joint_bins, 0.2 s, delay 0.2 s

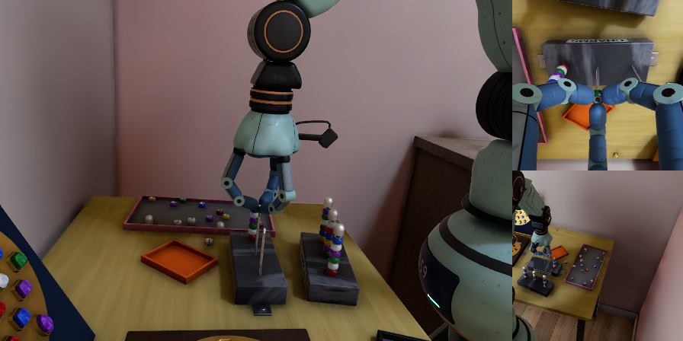R joints -11 14 124 -4 34 -57, 365 75 931, 0 -1 -100, 32 95 -1, 9, tips 0 -12 133, 11 6 133, -11 7 132. Torso joints 271. Base. Camera 344 601 1150, 6 -95 -29, -99 -9 9

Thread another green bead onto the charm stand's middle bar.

128 138 129 127 117 129 9 128 128 128 128 128 128 128 128 128 128 128 128 128
